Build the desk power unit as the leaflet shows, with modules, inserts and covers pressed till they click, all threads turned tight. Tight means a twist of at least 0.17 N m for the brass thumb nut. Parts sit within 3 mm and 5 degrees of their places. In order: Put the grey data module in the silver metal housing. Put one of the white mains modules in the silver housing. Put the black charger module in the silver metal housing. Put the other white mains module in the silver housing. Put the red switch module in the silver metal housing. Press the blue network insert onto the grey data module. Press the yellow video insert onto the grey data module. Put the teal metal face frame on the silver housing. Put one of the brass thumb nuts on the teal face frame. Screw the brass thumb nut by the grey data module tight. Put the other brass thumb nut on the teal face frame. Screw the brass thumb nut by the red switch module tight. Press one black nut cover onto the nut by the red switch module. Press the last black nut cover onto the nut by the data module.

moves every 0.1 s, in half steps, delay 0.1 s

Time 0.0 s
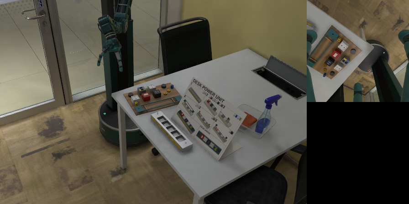C539 R446747651499600494440504580148t500416653i573542653m427542653e451721725

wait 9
R501502503500498500500
R513514511493488502500t500504500i497498500m503498500
R525530524486476503500t500510503i487492504m513492504
R542550541478460509500t500501500i499499500m501499500
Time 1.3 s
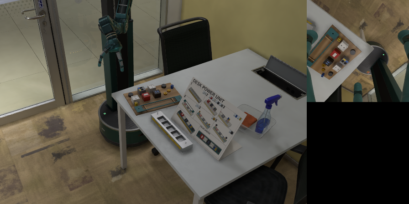C539 R447749652499600490435506576147t500418653i571541653m429541653e451723727

R556564555470448512500t500504499i497498499m503499499
R566572563470440512500t500507498i496498498m504498498
R566574563475440514500t500509499i493496499m507496499
R565572561484440513500t500509499i491495499m509495499
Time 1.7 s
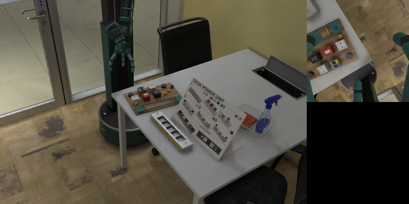C539 R459763664498595470411512544130t500427653i563537653m437537653e457736745

R565574559494440515500t500508500i491495499m509495499
R566574557508438514500t500507500i492495500m508495500
R564574556518438513500t500506500i495497500
R565572554527440514500t500506500i495497500m505497500
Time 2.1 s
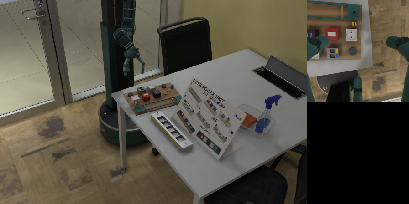C539 R473778676503595469400503500108t500436652i553531652m447531652e462742757

R561566553529444513500t500507500i494496500m506496500
R548552544526454510500t500508500i491495500m509495500
R533536532519468505500t500508500i494497500m506497500
R518518515510484502500t500507500i492495500m508495500
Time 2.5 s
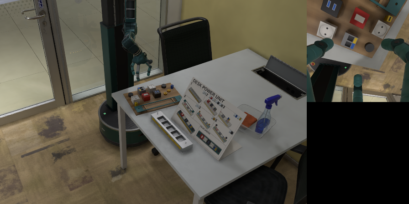C539 R485791687502599488407497463090t500445652i546526652m454526653e466741754

Rt500506500i490494500m510494500
Rt500509500i491495500m509495500
R498500499500500500500t500510500i496498500m504497500
R500500500t500505500i497498500m503498500
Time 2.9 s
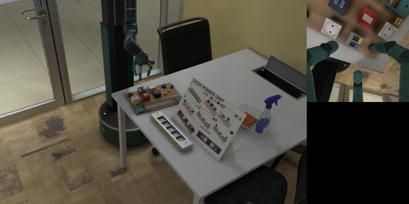C539 R486793688502600490409498459069t500455652i536521652m464521653e467740753

Rt500504500
Rt500507499i489494498m511494498
Rt500502500i499500500m501500500
hold
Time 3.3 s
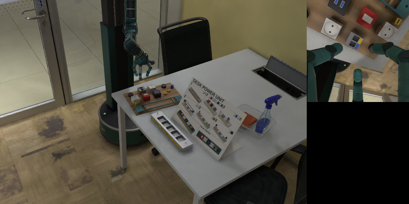C539 R486793688502600490409498459055t500462652i530518652m470518652e467740753

hold
hold
hold
R500514500502500501500
R502530501506500500500
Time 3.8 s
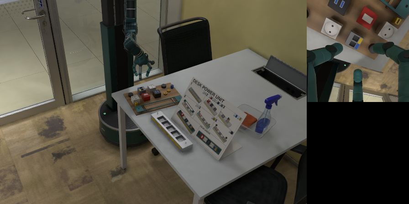C539 R486793688502600490409498459061t500461652i534519652m466519653e467740753

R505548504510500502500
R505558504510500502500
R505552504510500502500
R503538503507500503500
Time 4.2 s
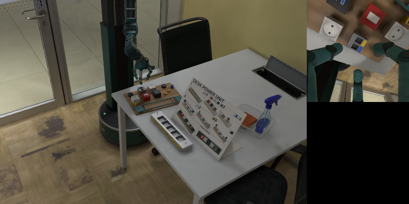C539 R487802689501600497409500459061t500461652i534519652m466519653e468739750

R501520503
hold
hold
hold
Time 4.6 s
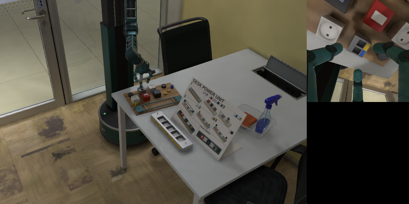C539 R487807690500600500409500459061t500461652i534519652m466519653e468738748

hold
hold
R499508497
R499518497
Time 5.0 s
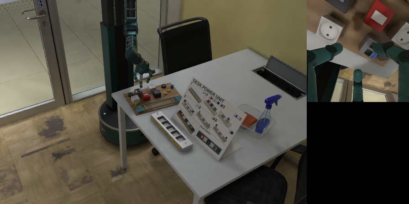C539 R487807690500600500409500459061t500461652i534519652m466519653e468738748

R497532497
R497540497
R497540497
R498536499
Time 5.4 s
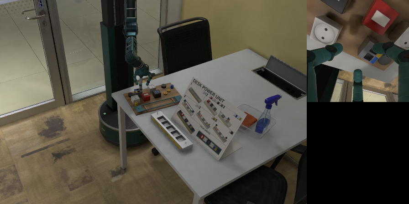C539 R487813689500600500409500459061t500461652i534519652m466519653e468737745

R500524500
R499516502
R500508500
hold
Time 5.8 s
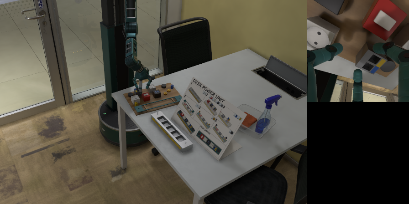C539 R487819689500600500409500459062t500461652i534520652m466519653e468736743

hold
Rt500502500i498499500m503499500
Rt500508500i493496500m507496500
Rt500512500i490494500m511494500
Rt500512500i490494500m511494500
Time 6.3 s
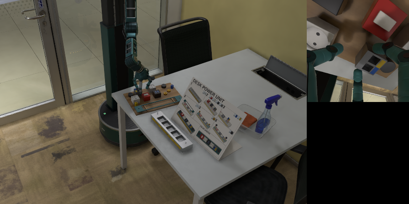C539 R487819689500600500409500459057t500463652i532519652m469518653e468736743

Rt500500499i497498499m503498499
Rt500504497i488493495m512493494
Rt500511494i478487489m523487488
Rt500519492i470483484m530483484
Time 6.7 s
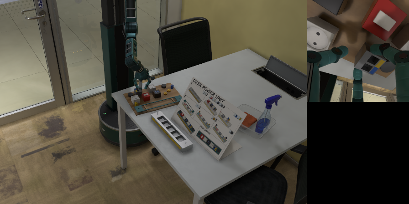C539 R487819689500600500409500459046t500472651i529517653m472516653e468736743

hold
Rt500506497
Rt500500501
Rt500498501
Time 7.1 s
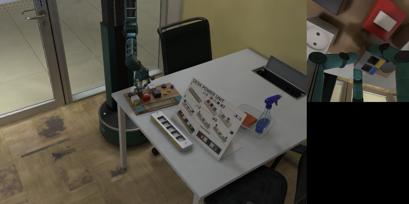C539 R487819689500600500409500459033t500489644i528516652m473516652e468736743

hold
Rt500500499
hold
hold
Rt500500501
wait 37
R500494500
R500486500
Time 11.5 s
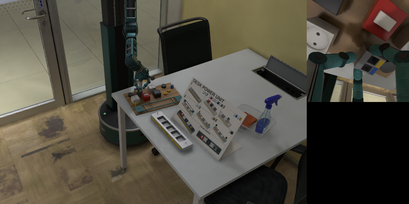C539 R487819689500600500409500459034t500488645i528516652m473516652e468736743

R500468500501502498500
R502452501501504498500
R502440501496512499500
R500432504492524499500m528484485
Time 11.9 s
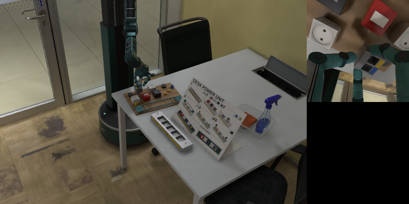C539 R487811689501600500408501461034t500488645i528516652m473516652e468737745

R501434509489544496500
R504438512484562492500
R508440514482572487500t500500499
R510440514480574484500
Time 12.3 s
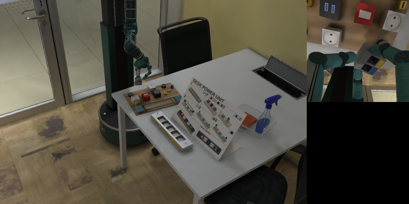C539 R487798690503599489400502496034t500488645i528516652m473516652e467742759

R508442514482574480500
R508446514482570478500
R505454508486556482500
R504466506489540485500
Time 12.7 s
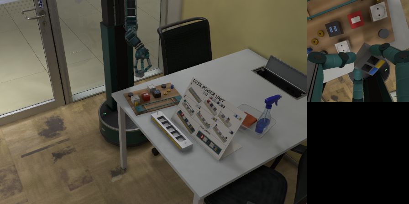C539 R489785693507596474412518544033t500488644i528516652m473516652e466745778

R503482503493520491500
hold
hold
hold
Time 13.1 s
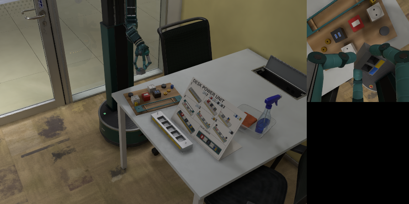C539 R490782693509595469420525554033t500488644i528516652m473516652e466746785

hold
hold
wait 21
R497512497504488506500
R496526494508474512500
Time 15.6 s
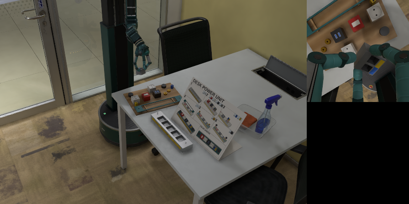C539 R490782693509595469420525554033t500488644i528516652m473516652e466746785

R495542490513454518500
R494554487516438521500
R491560484518430522500
R491562484519428518500
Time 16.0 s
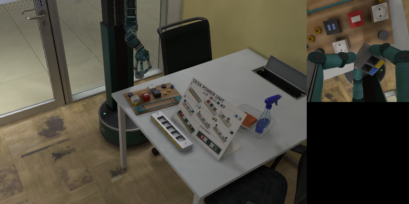C539 R488791692505598479405511528033t500488644i528516652m473516652e467745774

R492560486520426514500
R492558486519430512500
R495554490514446508500
R498552495511464504500
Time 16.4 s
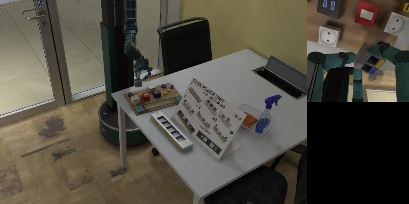C539 R486804689501600494403499476033t500488644i528516652m473516652e467741754

R498550499506482502500
R499546502502494501500
R499538502
R500530500
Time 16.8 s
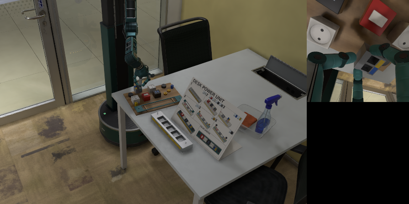C539 R486815689499600500409499460033t500488644i528516652m473516652e468737745

R500520500
R500512500
R500504500
hold
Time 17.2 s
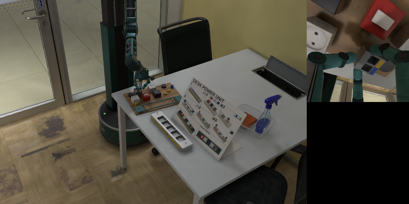C539 R486819689499600500408499460033t500488644i528516652m473516652e468736742

hold
Rt500500501i472484485
Rt500494503i479488490m521488490
Rt500482506i493496497m506497497
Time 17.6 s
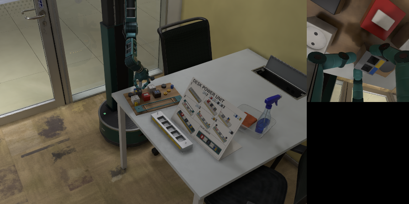C539 R486819689499600500408499460033t500488644i528516652m473516652e468736743

Rt500476507i504502500m495503500
Rt500480505i505503500m494504500
Ri505503501m494503501
hold
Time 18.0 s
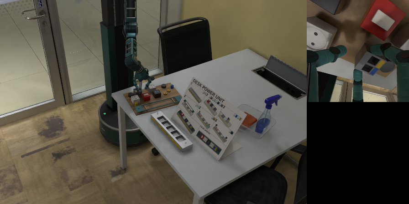C539 R486819689499600500408499460054t500466652i531518652m469518652e468736743

Ri501501500m499501500
R498500499
R489500496
R480500490
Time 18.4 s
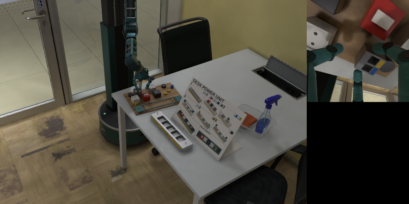C539 R486819689499600500408499460061t500462652i534519652m466519652e468736743

R476500489
R478500490
R485500494
hold
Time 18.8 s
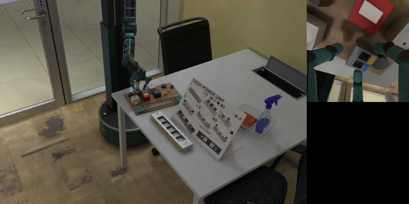C539 R481820686499600500408499460061t500462652i534519652m466519652e466734740

hold
Rt500502500i498499500m502499500
Rt500508500i493496500m507496500
Rt500511500i490494500m510494500
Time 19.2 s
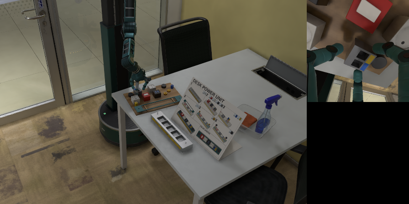C539 R481819686499600500408499460059t500463652i533519652m467519652e466734739

Rt500511500i490494500m510494500
Rt500500499i497499499m502499499
Rt500504497i489493495m512493495
Rt500512494i478487489m523487489
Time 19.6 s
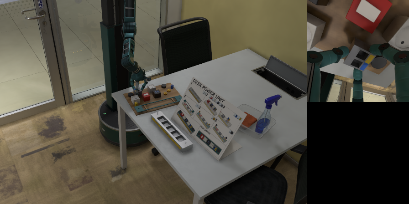C539 R481819686499600500408499460047t500472652i529517653m471517653e466734740

Rt500519491i471483484m530483484
Rt500516493
hold
Rt500514494
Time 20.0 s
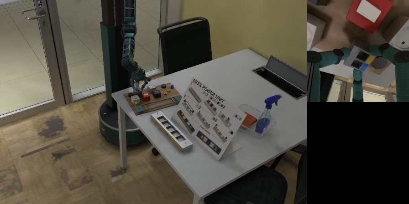C539 R481820686499600500408499460042t500476649i527516652m472516652e466734740

Ri471484485
Ri471484485
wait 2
R500494500
R500486500
R501468498
R501452498500502500500
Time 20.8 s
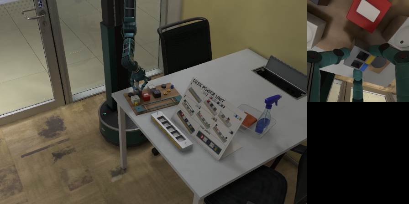C539 R481818686499600500408499460042t500476649i527516652m472516652e466734740

R503440503496512499500i471485485m530484485
R506434507493524497500i471485485m530485485
R510434512487542495500i471485485m530485485
R517438517484560492500i471485484m530485484
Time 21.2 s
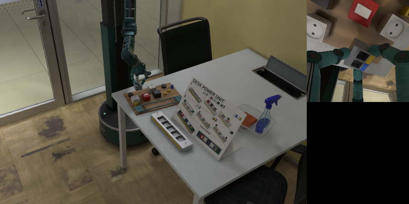C539 R481806686500600497405499468042t500476649i527516652m472516652e466738748

R519440522482572487500i471485484m530485484
R522440521481576482500i471485485m530485484
R524442522480574480500i471485485m530485484
R523444519482570478500i471485485m530485484
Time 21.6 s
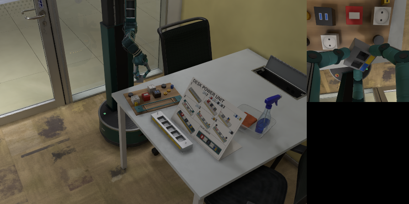C539 R485793690504599483401506515042t500476649i527516652m472516652e466744768

R516454515486556480500i471486485m530485484
R512466509489540483500i470486485m530485484
R507482505493520491500i470486485m530485484
Ri470486485m530486484
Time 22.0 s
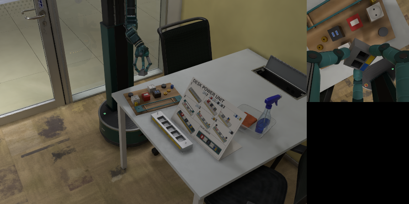C539 R489783693508595471418523552042t500476649i527516652m472516652e466746783

Ri470486485m530486484
Ri470486485m530486484
Ri470486485m530486484
Ri470486485m530486484
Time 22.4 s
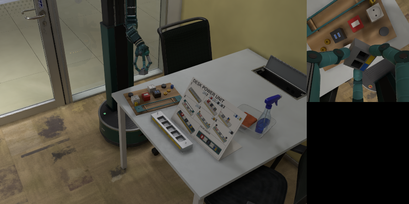C539 R489782693508595469419524554042t500476649i527516652m472516652e466746785

Ri470486485m530486485 B499500498
Ri470486485m530486485 B498500493
Ri470486485m530486484 B496500485
Ri470487485m531486484 B493500476
R498500499500502500500i470487485m531486485 B490500468
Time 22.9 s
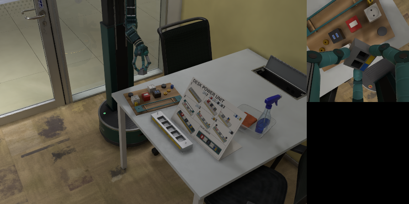C539 R487782693508595469420524555042t500476649i527516652m472516652e465746785

R497498501i470487485m531486485 B488500461
R498498501i470487485m531487485 B486501453
Ri470487485m531487484 B484501446
Ri470487484m531487484 B482501441
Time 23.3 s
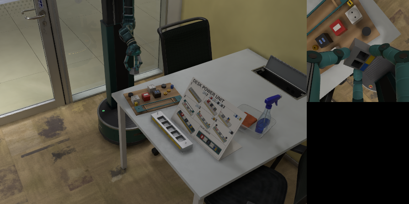C539 R472782694504595469428524564042t500476649i527516652m472516652e461746788

Ri470487485m531487485 B481501437
Ri469487485m531487485 B479501430
Ri469487485m531487485 B478502426
Rt500513494i469487484m531487484 B476502421
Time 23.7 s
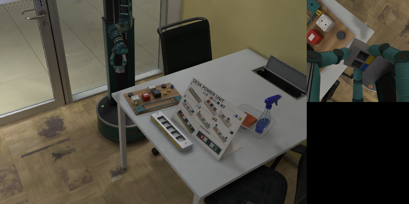C539 R448782699498595469441524577042t500476649i527516652m472516652e455746794

R498500502i469487484m531487484 B476502419
Ri469487485m531487484 B475502418
Ri469487485m531487484 B475502417
Rt500513495i469487485m531487484 B474502415
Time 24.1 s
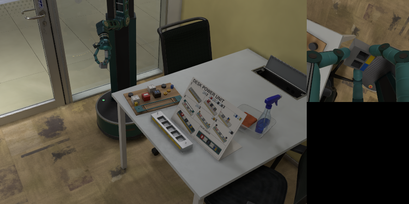C539 R419782713491595470461524589042t500476649i527516652m472516652e448746802

Ri469487485m531487484 B474502415
Ri469487485m531487484 B474502416
Ri469487484m531487484 B475502418
Ri469487484m532487484 B477502421
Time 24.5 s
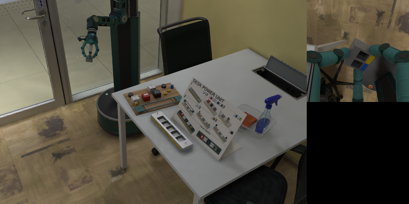C539 R393782734483595473484524596042t500476650i527516652m472516652e444746813

Ri469488484m532487484 B478502425
Ri469488485m532487484 B478502428
Ri469488485m532487484 B479502433
R502498499i469488485m532487484 B481502438
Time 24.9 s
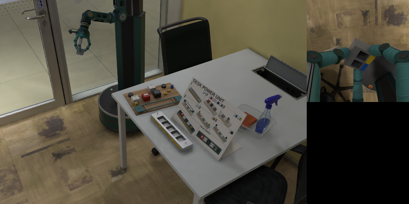C539 R375782758478595478506524597042t500476650i527516652m472516652e442746824

Ri469488484m532487483 B483502445
Ri469488484m532487483 B485501451
Ri469488484m532487483 B488501459
Ri468488485m532487484 B490501465
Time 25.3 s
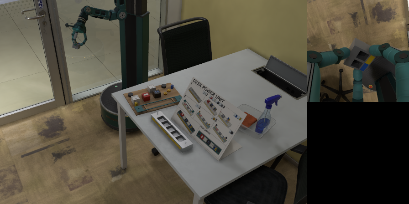C539 R365782778474595482523524594042t500476650i527516652m472516652e443746832

Ri468488485m532488484 B492501472
R501500498i468488484m532488484 B494501479
Ri468488484m532488484 B496501488
Ri468488484m532488484
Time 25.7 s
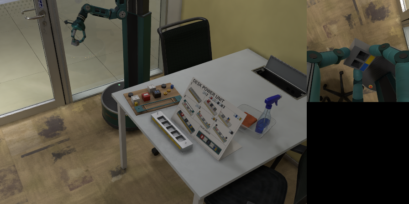C539 R362782789473595484531524592042t500476650i527516652m472516652e443746836

Ri468488484m532488484
Rt500512495i468488484m532488484
Ri468488484m532488484
R500500500i468488484m532488484
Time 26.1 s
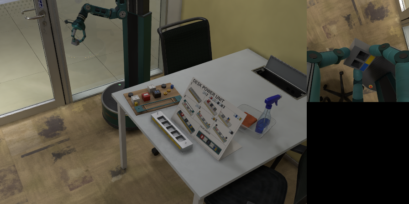C539 R361782790473595484531524592042t500476650i527516652m472516652e444746836

Ri468488484m532488484
Ri468488484m532488484
Ri468488484m532488484
Ri468488484m532488484
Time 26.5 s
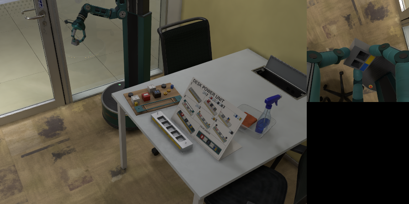C539 R361782790473595484531524592042t500476650i527516652m472516652e444746836

Ri468488484m532488484
Ri468488484m532488484 B500500500
Ri468488484m532488484 B502500500
Ri468488484m532488484 B506500500
Ri468488484m532488484 B513500499
Ri468488484m532488484 B519500496
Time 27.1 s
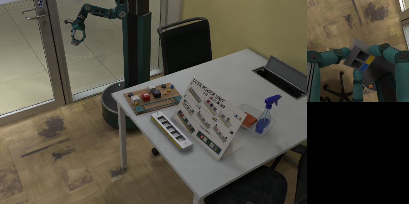C539 R361782789472595484531524592042t500476650i527516652m472516652e443746835

Ri468488484m532488484 B525500493
Ri468488484m532488484 B531499492
Ri468488484m532488484 B536499491
Ri468488484m532488484 B542499492
